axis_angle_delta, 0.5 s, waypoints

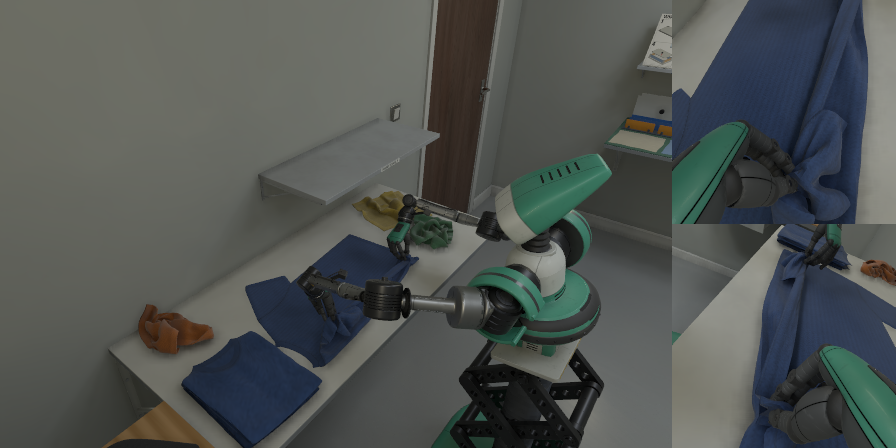R 569 -178 51, -29 2 -96, 15 99 -2, 1, tips 14 34 125, 21 51 126, 4 50 127, -13 47 121, -28 49 109. L 564 269 62, -38 0 -92, -65 71 27, 0, tips 16 -43 125, 22 -58 126, 5 -55 126, -12 -49 122, -27 -83 110. Base. Camera -223 1165 1170, 55 -65 -53, -77 -64 -2

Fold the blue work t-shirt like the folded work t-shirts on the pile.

right position: 0.1 0.0 -0.2; rotation: -0.43 0.90 -0.04 0.3; gripper: 0.0; thumb: 0.3 2.2 -0.7; index: -0.1 -1.2 -0.5; middle: 0.0 -0.8 -0.4; ring: 0.0 0.0 0.0; little: 0.0 0.0 0.0
left position: 0.1 0.1 -0.2; rotation: 0.87 0.50 0.00 0.3; thumb: 0.6 -4.6 -2.9; index: -0.2 2.5 -1.2; middle: 0.1 1.5 -0.8
base: 0.0 0.0 0.0
